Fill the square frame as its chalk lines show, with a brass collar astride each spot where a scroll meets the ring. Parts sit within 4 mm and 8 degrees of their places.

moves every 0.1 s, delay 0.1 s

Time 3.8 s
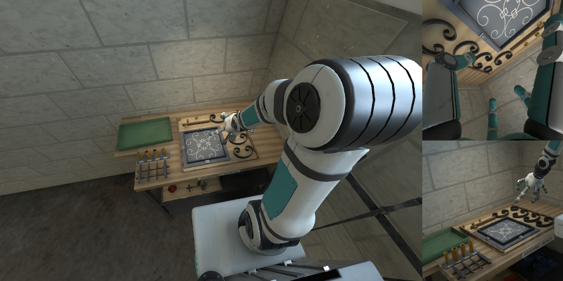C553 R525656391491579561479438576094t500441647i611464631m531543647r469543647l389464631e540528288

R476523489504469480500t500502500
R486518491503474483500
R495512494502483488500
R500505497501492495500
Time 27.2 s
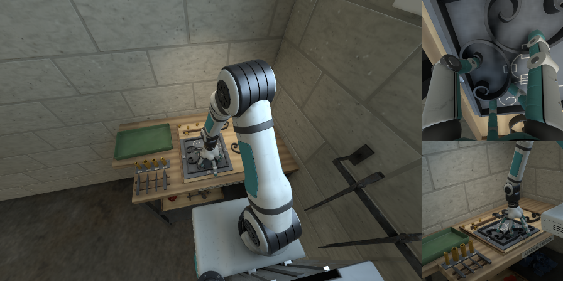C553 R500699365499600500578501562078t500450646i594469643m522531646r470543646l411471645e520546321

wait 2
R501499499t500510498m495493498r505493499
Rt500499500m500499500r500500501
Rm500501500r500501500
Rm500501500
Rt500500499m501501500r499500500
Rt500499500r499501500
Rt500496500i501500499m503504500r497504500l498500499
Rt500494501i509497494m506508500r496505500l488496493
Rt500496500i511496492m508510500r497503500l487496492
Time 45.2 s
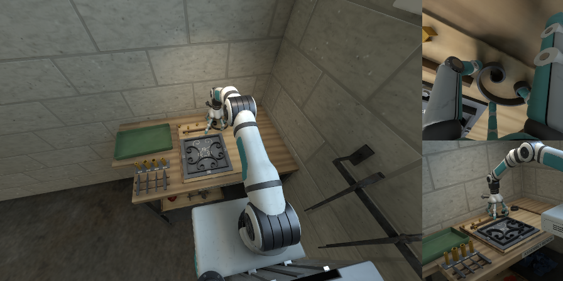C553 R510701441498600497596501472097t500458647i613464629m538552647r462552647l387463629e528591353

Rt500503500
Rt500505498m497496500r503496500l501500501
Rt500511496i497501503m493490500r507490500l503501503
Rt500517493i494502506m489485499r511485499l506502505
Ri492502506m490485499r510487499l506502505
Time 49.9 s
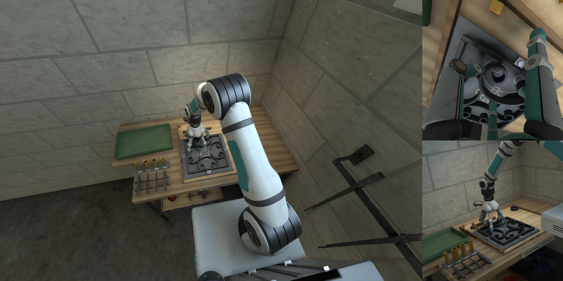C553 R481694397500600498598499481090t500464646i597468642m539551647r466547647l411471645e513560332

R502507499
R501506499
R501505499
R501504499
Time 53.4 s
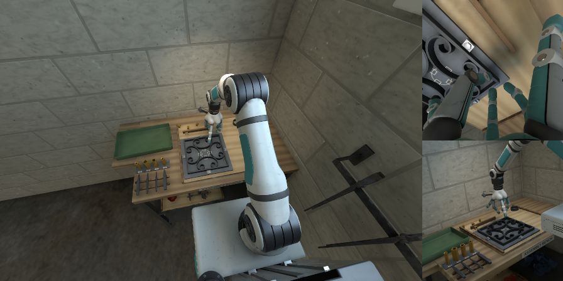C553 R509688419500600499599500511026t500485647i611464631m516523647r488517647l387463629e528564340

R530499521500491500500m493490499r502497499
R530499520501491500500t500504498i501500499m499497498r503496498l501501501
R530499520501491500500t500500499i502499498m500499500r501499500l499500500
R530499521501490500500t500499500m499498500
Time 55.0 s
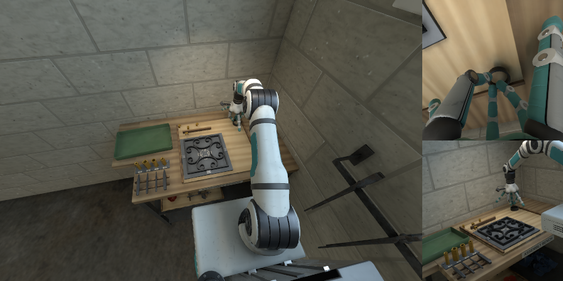C553 R543691443500600500590500544014t500485647i610464631m509512647r491512646l387463629e543583352

R500499500
R499499500
Rl500500499
hold
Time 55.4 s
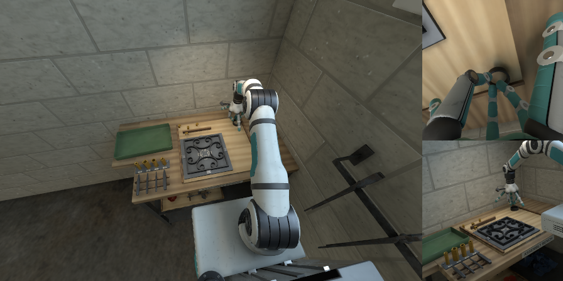C553 R543691444500600500590500544014t500485647i613463629m509512647r491512646l388463630e543584352

Rl499500499
hold
R501503498l498499498
R501509498500499500500l496499496
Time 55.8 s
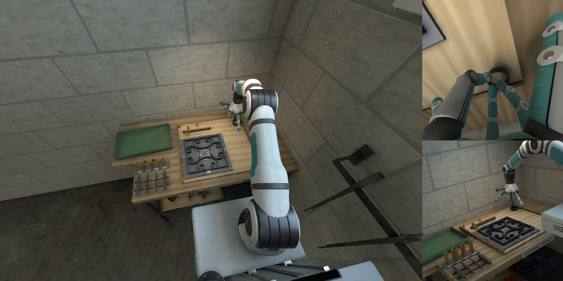C553 R543692444500600500590500544014t500485647i613463629m509512647r491512646l390464632e543584352

R501515498
R501517499
R501516498
R501514498501500500500
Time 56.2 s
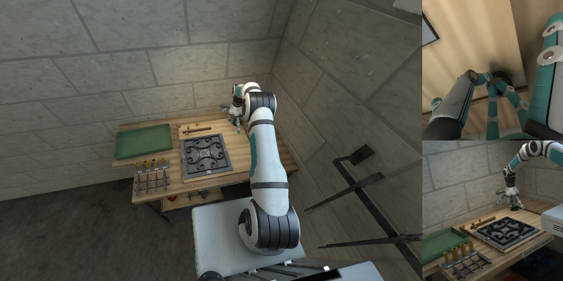C553 R543698443500600500589500545014t500485647i613463629m509512647r491512646l389464631e543587353

R501510499
R501504499
R500500499
Rt500502500m499498500r501499500l498499498
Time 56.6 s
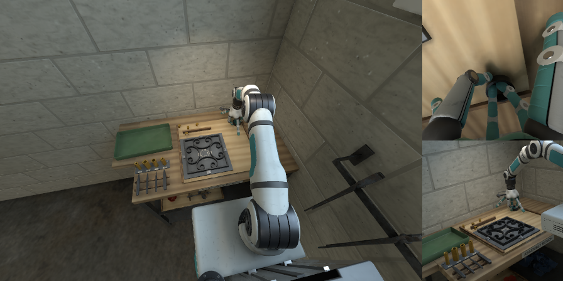C553 R544702443500600501589500545014t500485647i613463629m509512647r491512646l389464631e543589354

Rt500506500m497495500r503496500
hold
Rt500506499m496495499r503496500
Rt500501499m495493501r501498499
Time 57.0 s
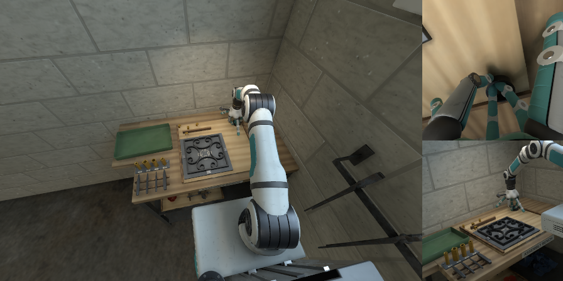C553 R543702443500600501589500545006t500490648i613463629m507509648r493510647l389464631e543589354

Rt500503499
Rt500512493i498501502m493491492r506491494l501500500
Rt500522486i494502505m488484483r512484488l503501503
Rt500527479m485480478r515480483l505502505
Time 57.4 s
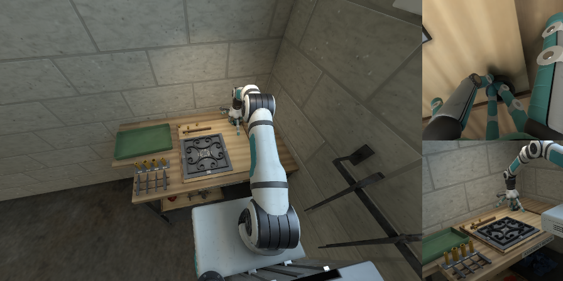C553 R543702443500600501589500545003t500492647i611464631m505508648r494508646l391465633e543589354

Rt500526481i494502505m486480481l506502505
Ri494502505l506502504
Ri494502505m485479482l505502504
Ri494502504r513480484l504501503
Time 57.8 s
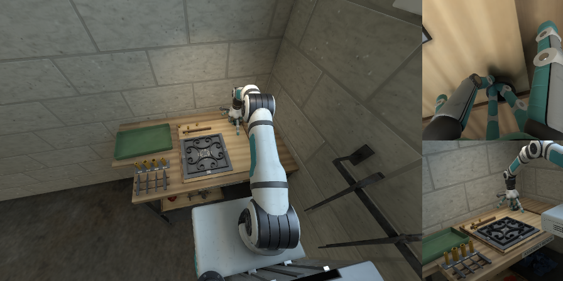C553 R543702443500600501589500545002t500493646i604466636m506508648r495508646l398467638e543589354

R501498499i494502504l505502503
R501493499i493502504l502501501
R501488499i493502504l501500500
R500483499i494502503l503501502
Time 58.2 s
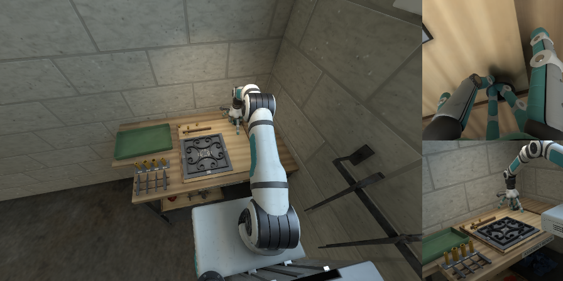C553 R543700443500600501589500545002t500493646i595469642m506508648r495508646l402468641e543588353

R499479498i495502503m486479482r513479483l505501503
R495476493500498500500
R489475485500497500500
R480480473500495500500
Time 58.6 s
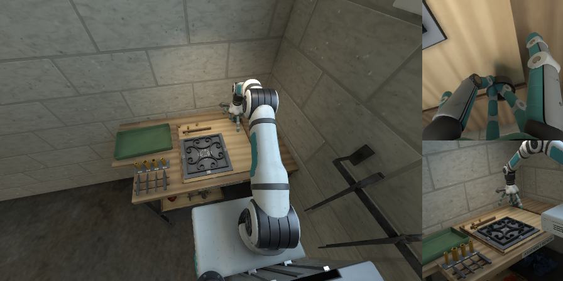C553 R541691440500600501588500547002t500493646i591471645m506508648r495508646l406469643e542579350

R472486462500493500500
R468492457500491500500t501524482i499500500m486480483r514479482l501501500
R467496456499490500500
R467498457499490500500t501524482l501501501
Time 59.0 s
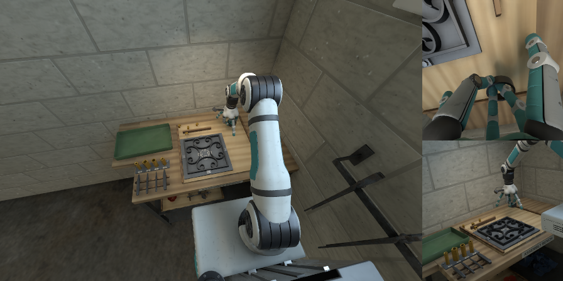C553 R528687424500600501582500558002t500493646i589471645m506508648r495508646l408470644e536564341

R467499457500490500500t501524482l503501501
R468499456500490500500
R468499456499490500500
R467498457499490500500
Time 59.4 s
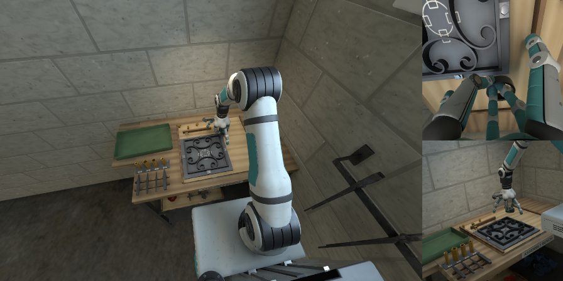C553 R514687406500600501572499569002t500493646i589471645m506508648r495509646l411471645e529554333

R467499457500490500500
R468499457500490500500t501524482m486481484r514478481
R468499457499491500500t501524482
R469499458499492500500t501524482
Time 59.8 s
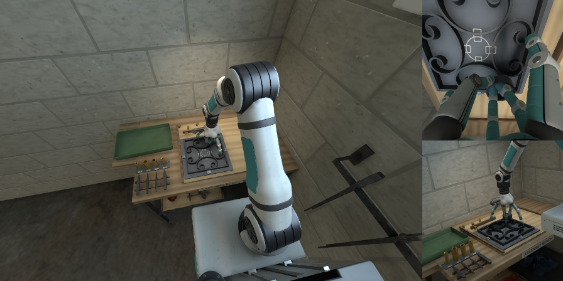C553 R499687388501600501561499579002t500493646i589471645m506508648r495508646l411471645e522548324

R472501461500493501500t502524482
R480506471500495501500t502524482m487481485
R488510482t502524482
R495507493t502524482
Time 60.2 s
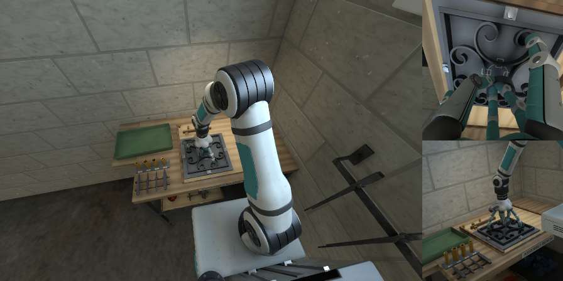C553 R490689376500600501555499583002t500493646i589471645m506508648r495508646l411471645e519546320

R499502497500499500500t502524482r515478480
Rt502524482
Rt502524482r514477480
Rt502524482
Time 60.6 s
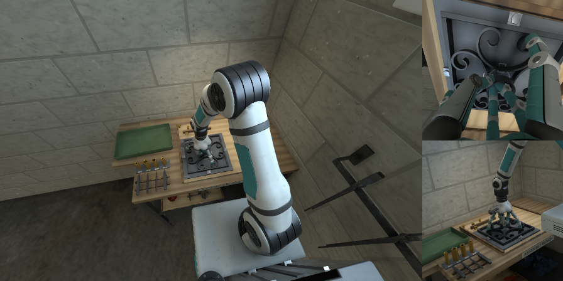C553 R489691375500600500554499584002t500493646i589471645m506508648r496508646l411471645e517546320

Rt502524482m486482485
R502499500t502524482
Rt502524482m487482485
Rt502524482r515477480
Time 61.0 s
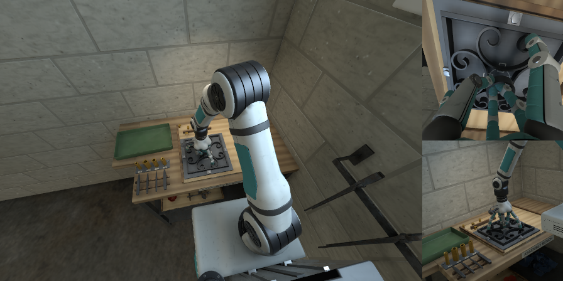C553 R490691375500600500555500584002t500493646i589471645m506508648r496508646l411471645e517546320

Rt502524482
Rt503524482
Rt503524482
R501501500t503524482m487482486
R501504500500501501500t503524482r515477479
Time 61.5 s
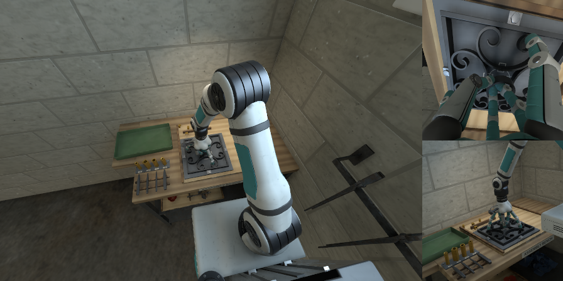C553 R489691375500600500555499584002t500493646i589471645m506508648r496508646l411471645e517546320

R501506500t503524482
R501505500t503524482
R501504500t503524482
R501504500t503524482
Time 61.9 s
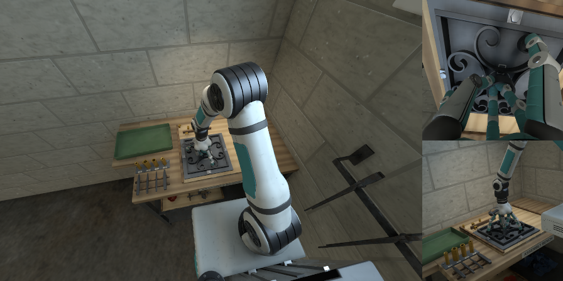C553 R489694375500600500555500583002t500493646i589471645m506508648r496508646l411471645e516548322

R502503499t503524482
R501502499t503524482r515476479
R501501499t503524482m487483486
R501502500t503524482
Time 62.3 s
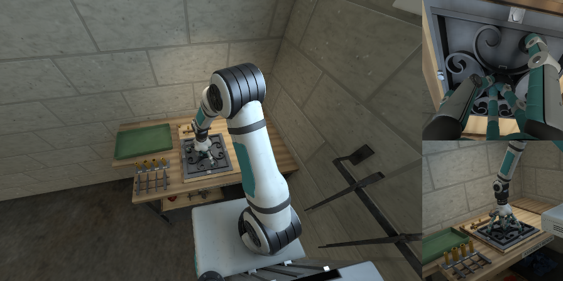C553 R489696375500600500555500583002t500493646i589471645m506508648r496508646l411471645e516549323

Rt504524482
Rt504524482r514476479
Rt504524482
Rt504524482
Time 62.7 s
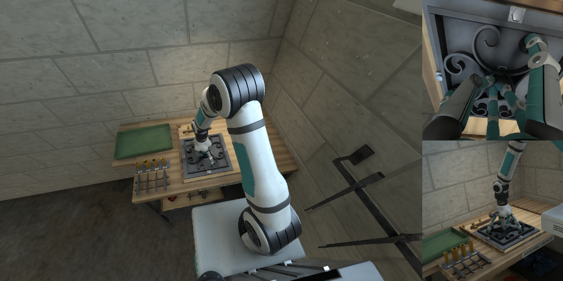C553 R490696375499600500555500583002t500493646i589471645m506508648r496508646l411471645e516550323

Rt504524482
R501499499t504519487i499500500m491489492r512479483l501500501
Rt504514491m493493495r509483487
Rt503511494m494494496r506486491
R501500499t502508496m493491493r503490495
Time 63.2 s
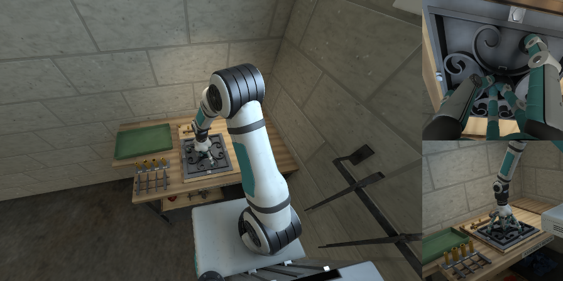C553 R489696375500600500555500583003t500493646i588471645m507509649r495509646l411471646e516550323

Rt502506497m494492494r502491496
R501501499t501506497i501500500m495493495r502493496l499500499
R501501499t501505497i503499499m496494496r502494497l497499498
R501502499t501505497i505498498m497495496r502495497l495498497
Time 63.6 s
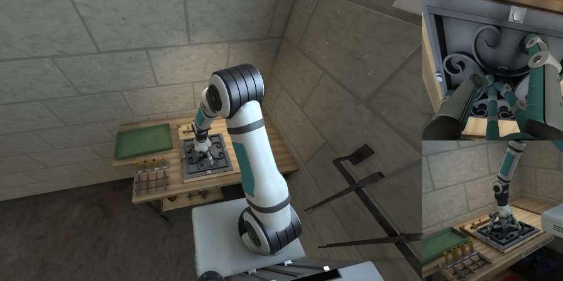C553 R489697375500600500555500583004t500491647i589471645m506509648r494509647l411471645e516550323

R502502499t501504498i507498497m497495497r502495498l493498497
R502502499t501504498i507498496l493498496
R501502499t501504498i506498496m497496497r501496498l494498496
R501502499t501504498i505498496l495498497
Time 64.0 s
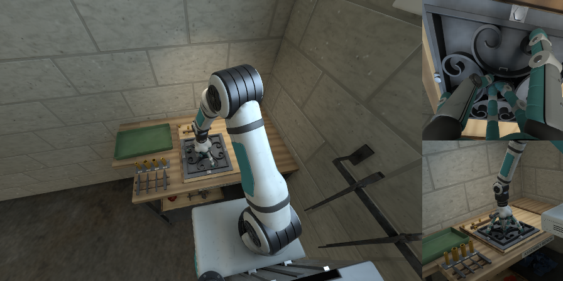C553 R489698375500600500555500583005t500491647i598468641m507509648r494509647l402468640e515551324

Ri505498497l496498497
Ri504499498l497499498
Ri503499498l498499498
Rm497496498l498499499
Ri501500499l498500499
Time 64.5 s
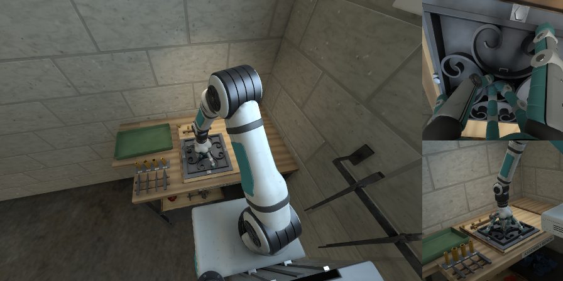C553 R490699375500600500555500583005t500490647i603466637m507509648r494509647l397466637e515551324

Rl499500499
R500499500i501500499
Rt500502499m499498499r501498499
Rt500501500i499500500m501500500r501500500
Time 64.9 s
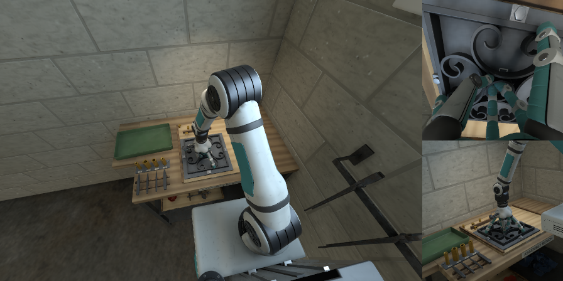C553 R489699375500600500555500583005t500490648i604466636m506509648r494509647l396466636e515551324

Rt500499500i499500501r500501500
Rm500501500r499501500
Rt500499499m500501499l500500501
Rt500499499m500501499r499501499
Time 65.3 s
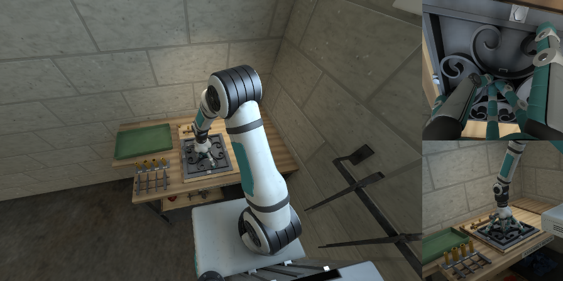C553 R489699375500600500555500583008t500488648i604466637m508510648r493510647l395466636e515551324

Rt500498500m501502500r499501500l501500501
R501496499
R501492499t500499500i504499497m500501500r501500500l497499497
R501488499t500498499i507498495m501501499r499501500l494498495
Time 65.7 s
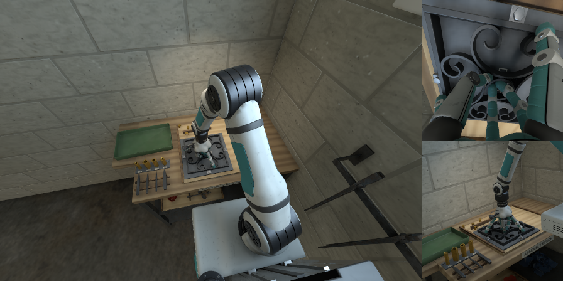C553 R489697375500600500555500583011t500487648i604466636m508512648r492511647l395466636e515550324

R501485499t500495499i507498494m503504499r497504500l493498494
R500482504t500492500i505498496m505506499r495507500
R499479513500499500500t500493500i504499496l497499497
R497482526500497500500i503499497r497504500
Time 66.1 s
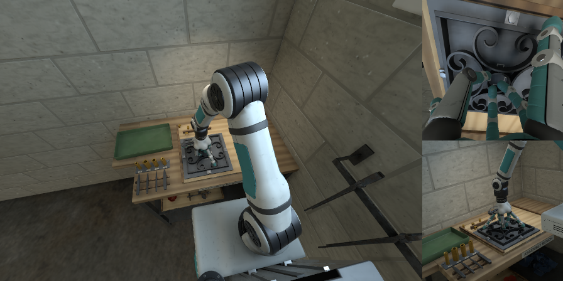C553 R489690378500600500555500584024t500479647i611464631m512516646r489516647l389464631e517547321

R494487540500495500500
R493492551500494500500l499500499
R492496556500494500500
R492499556500493500500
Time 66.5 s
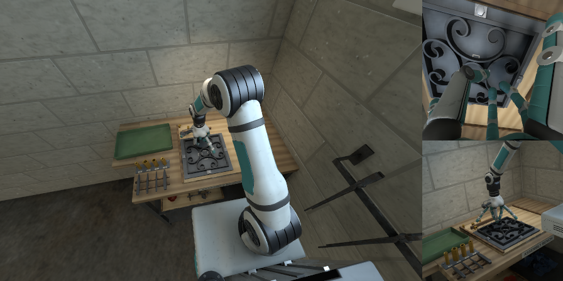C553 R485686398500600500548500588028t500478647i612464630m513518647r487518647l388464629e516555329

R492499556500493500500
R492499556501493500500
R491499556501493500500
R492499553501493501500
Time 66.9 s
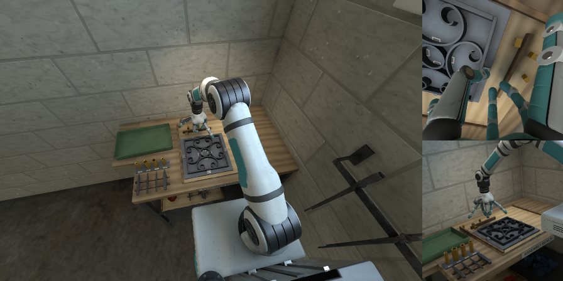C553 R482687422500600499538501592028t500478647i612464630m513518647r487518647l387464629e514571341

R493499547501495501500
R494500540501496500500
R495504530501497500500
R497508520
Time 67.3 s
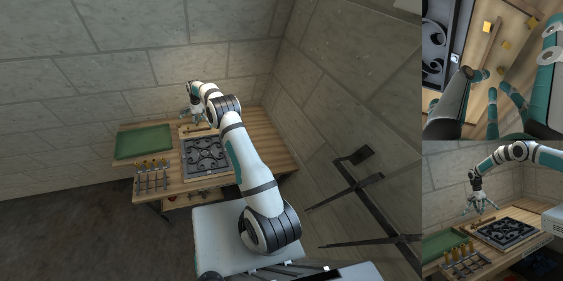C553 R479687438500600499532501595028t500478647i612464630m513518647r487518647l387464629e513587348

R499505510
hold
hold
hold
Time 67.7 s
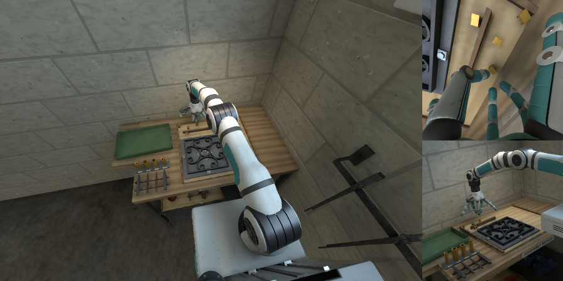C553 R478689442500600500532500595028t500478647i612464630m513518647r487518647l387464629e513597350

hold
hold
R501507499
R501515499
R501520499
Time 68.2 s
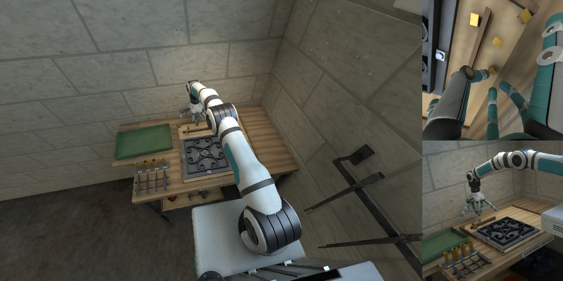C553 R478693442500600500532500595028t500478647i612464630m513518647r487518647l387464629e512600351

R501518499
R502518499
R502515499
R501509499
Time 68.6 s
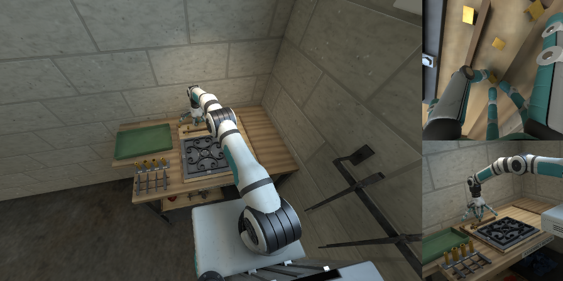C553 R478701442500600500532500595028t500478647i612464630m513518647r487518647l387464629e512605351

hold
hold
Rt500502500m499499500r501498500
Rt500505500m497496500r503496500
Rt500505500r503496500
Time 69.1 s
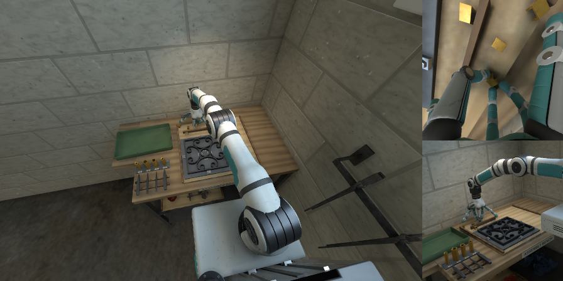C553 R478702442500600500532500595025t500480647i612464630m512517647r488516647l387464629e512606352

Rt500502499m499499499r501498499
Rt500504498i497501503m498497498r502497498l503501503
Ri494502505l504501504
Rl505502505
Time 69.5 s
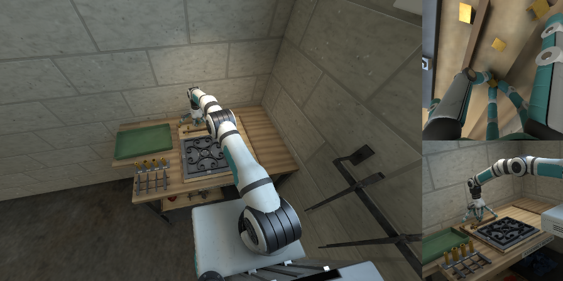C553 R478702442500600500532500595018t500483646i610464632m511514646r490514646l389464631e512606351

Ri496501503l506502505
Ri495501503l504501503
Ri496501503m498498499
Rl503501502
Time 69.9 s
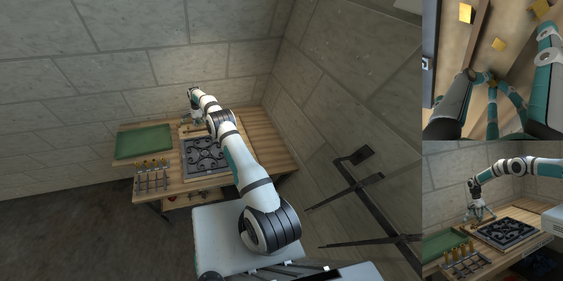C553 R478702442500600500532500595018t500483646i604466636m511514646r490514646l395466636e512606351

hold
hold
R502498498
hold
hold
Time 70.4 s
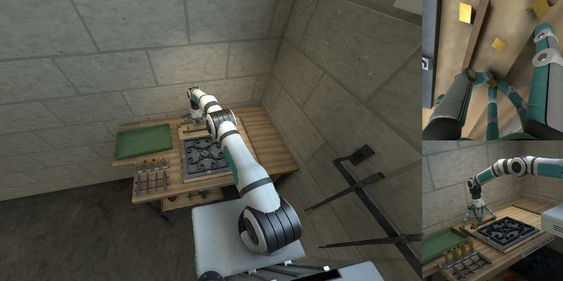C553 R478701442500600500532500595018t500483646i603466637m510514646r490514646l397467637e512605351

Ri499501501l501500501
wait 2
R501493498
R501487498
R501482499
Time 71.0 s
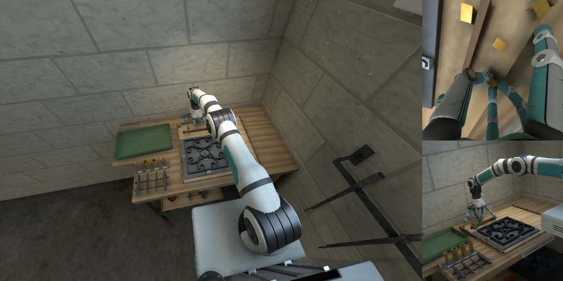C553 R478700442500600500532500595018t500483646i602467638m510514646r490514646l398467638e512603351

R502481497500499500500
R504478489500497500500
R506478479500494500500
R509483468500491500500
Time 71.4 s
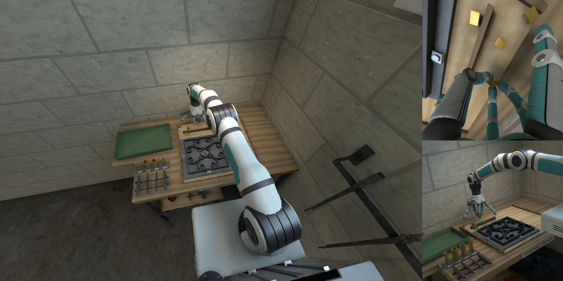C553 R479692439500600500529500596018t500483646i602467638m510514646r490514646l398467638e513590348

R511490460500489500500
R512495453500488500500
R514497448500486500500
R515499445500484500500
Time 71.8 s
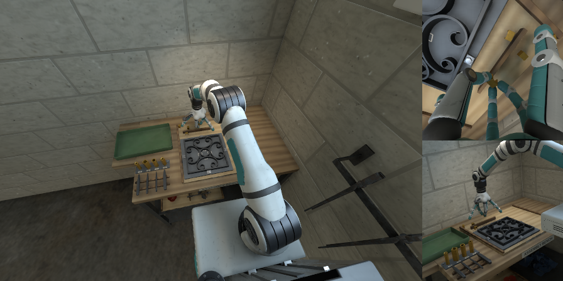C553 R483689422500600501513499599018t500483646i602467638m510514646r490514646l398467638e515569339

R515499445499483500500
R515500445499485500500
R514501447499487500500
R512504456499489500500
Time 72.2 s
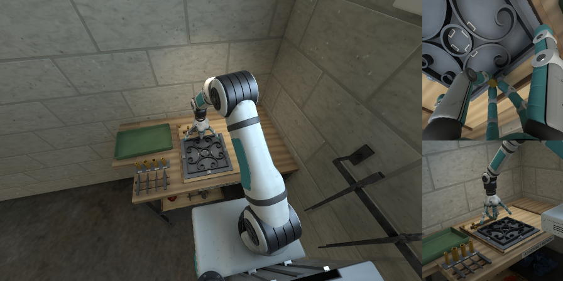C553 R488688402499600501492499600018t500483646i602467638m510514646r490514646l398467638e517557331

R508509470499493499500
R505509484499497499500
R503505493499499500500
hold
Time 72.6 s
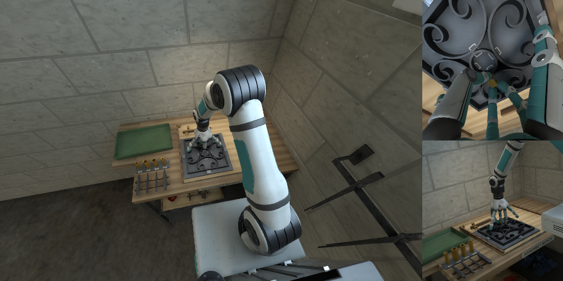C553 R491692388500600500480500598018t500483646i602467638m510514646r490514646l398467638e518552327

hold
hold
R501503499
R501506499
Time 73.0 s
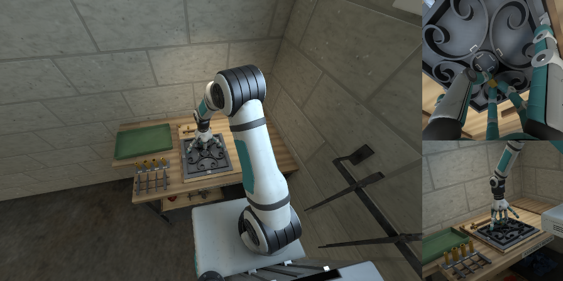C553 R492692388500600500480500598018t500483646i602467638m510514646r490514646l398467638e518552327

R501507500500501500500
R501505500
R501504499
R501504499
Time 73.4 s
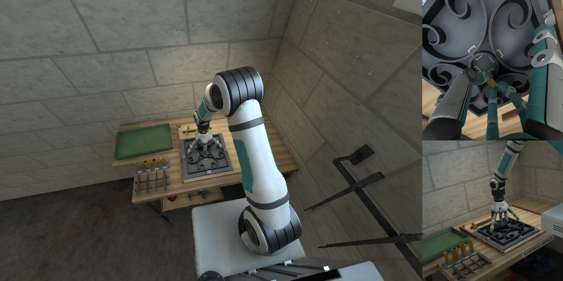C553 R492695388500600500481500598018t500483646i602467638m510514646r490514646l398467638e517554328

R501505499
R501505499
R501505499
R501504499
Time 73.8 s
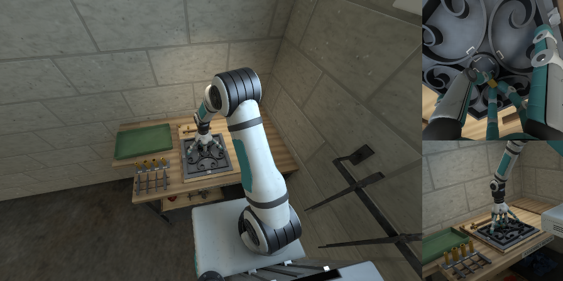C553 R491698388500600500481500598018t500484646i602467638m510514646r490514646l398467638e517555330

R501502499
hold
hold
Rt500502499m499498499
Rt500501500m500499500r500499500
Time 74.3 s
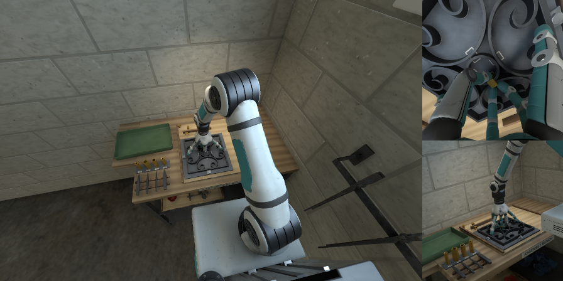C553 R491699388500600500481500598018t500483646i602467638m510514646r490514646l398467638e517556330

Rt500499500m500501500r500501500
Rm500501500
Rt500499500m501501500r499501500
Rt500499500m501501500r499501500
